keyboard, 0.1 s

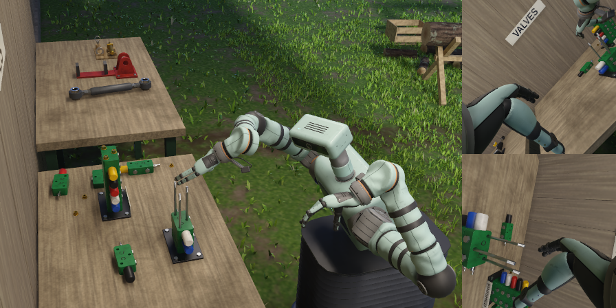R -84 883 1370, -52 69 51, -70 0 -72, 81, tips 13 -11 103, 20 89 104, 6 89 105. L 261 838 1087, -32 94 -9, 91 34 24, 81, tips 13 10 103, 18 -89 104, 3 -90 105. Base. Camera 1157, 2 51 86, 100 -4 0

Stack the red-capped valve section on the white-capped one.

B 0 -33 2.3
